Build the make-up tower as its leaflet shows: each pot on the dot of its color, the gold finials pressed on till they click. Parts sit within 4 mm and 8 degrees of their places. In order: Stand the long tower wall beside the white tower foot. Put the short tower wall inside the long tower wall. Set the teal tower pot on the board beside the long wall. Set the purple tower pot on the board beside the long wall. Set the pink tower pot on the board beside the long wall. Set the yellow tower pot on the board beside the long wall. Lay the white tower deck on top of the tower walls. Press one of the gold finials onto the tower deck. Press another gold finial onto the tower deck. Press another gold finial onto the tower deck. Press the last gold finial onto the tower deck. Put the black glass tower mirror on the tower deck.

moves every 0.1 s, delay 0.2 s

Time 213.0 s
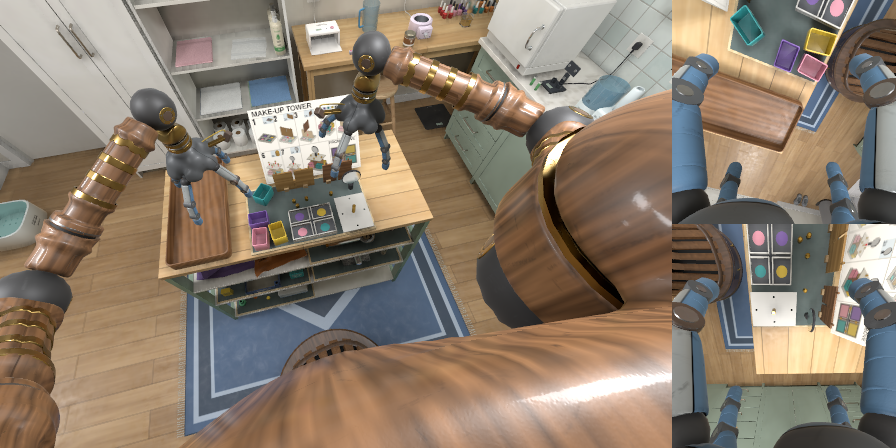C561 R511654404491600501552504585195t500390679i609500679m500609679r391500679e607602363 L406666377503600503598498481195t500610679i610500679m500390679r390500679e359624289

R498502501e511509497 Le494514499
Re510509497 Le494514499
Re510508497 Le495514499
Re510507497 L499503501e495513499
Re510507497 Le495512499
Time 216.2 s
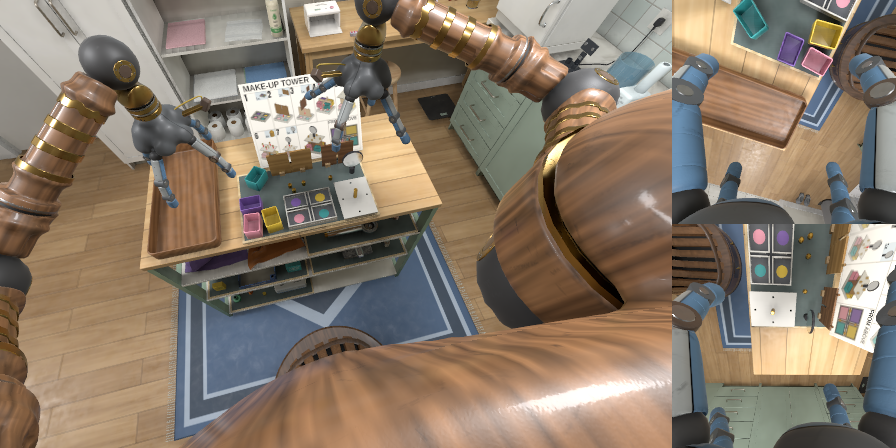C561 R510633404491600502546502589179t500400679i645500659m500600680r355500659e607586368 L398641373499600507598502481195t500610679i610500679m500390679r390500679e348608288

R484531507506477499500t500501499m500499499e503507496 L459502482507500504500e464472449
R481528509506476499500t500504499m500498499e500504499 L459502483507500504500e474489448
R479524511507476499500t500508502i501500499m500490502r499500499e498501501 L459502483507500504500e481499448
R477519512507476498500t500522503i498500502m500468503r502500502e497498503 L458502483507500504500e485502447
R477515512507475498500t500501500i502500498m500499500r498500498e494501503 L459502483507500504500e487502446
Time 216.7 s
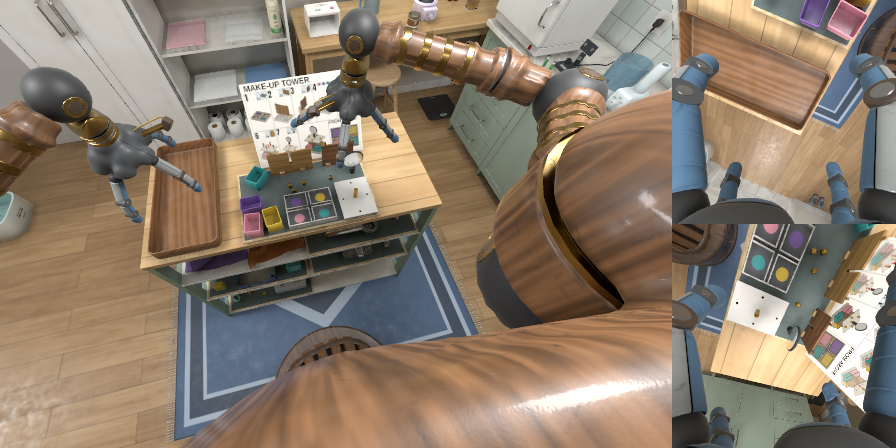C561 R502648408492599509504491600177t500401679i644500659m500598679r356500659e602589371 L376641364490597521597513482195t500610679i610500679m500390679r390500679e333598265

R476512512507475497500m500508498e493503503 L459502483507500505500e490502446
R476509512507476497500e492497505 L460502484506500505500e492503445
R476507512507476497500t500496499i503500497r497500497e492490507 L466502486505500504500e495502452
R476506513507476496500e492487507 L474502490504500503500e497502459
R476506513507476496500e491486507 L485502495503500502500e499501471
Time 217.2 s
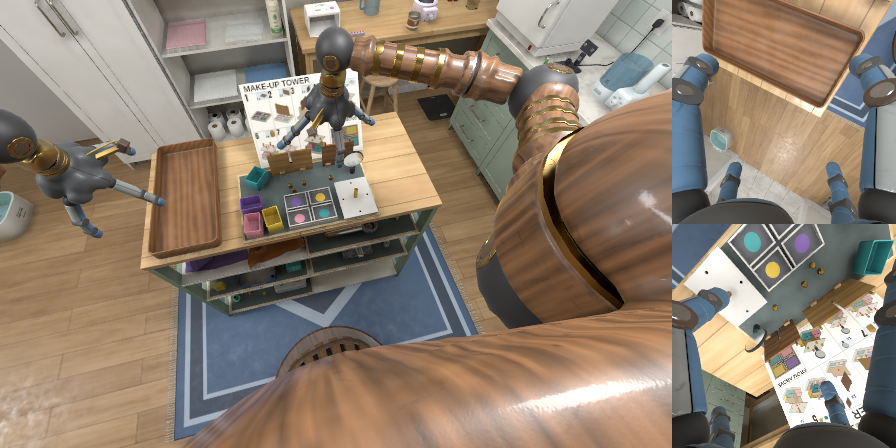C561 R489653414491598518457480588174t500403679i644500660m500596679r356500660e592589377 L355642355483593533596524484195t500610679i610500679m500390679r390500679e329600242

R476506513506476496500i504500496r496500496
R477506513506476495500r496500496
R477505513507477494500
R476506512507477494500e489483507
R475508512507477494500e490485506
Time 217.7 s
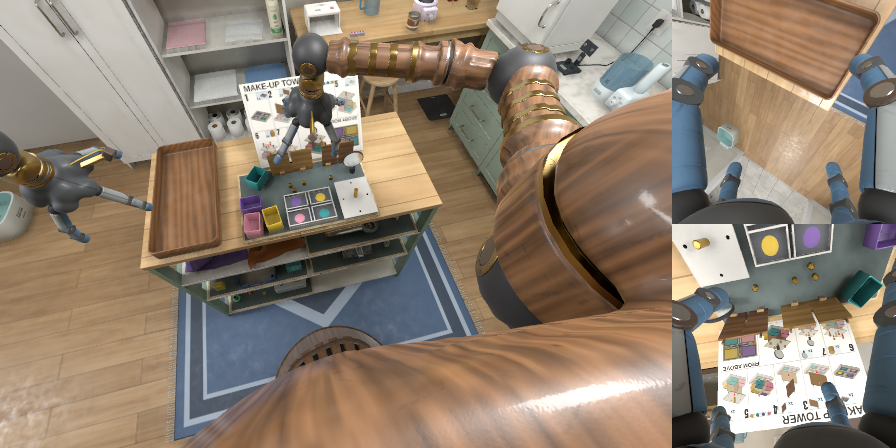C561 R476655421491596525420478556175t500403679i643500660m500597679r357500660e581584383 L351642353481591536595526485195t500610679i610500679m500390679r390500679e329601237

R475512512507476494500e487486506
R476515511507476493500
R478519511507477493500
R479524510507477493500
R482530508507478492500
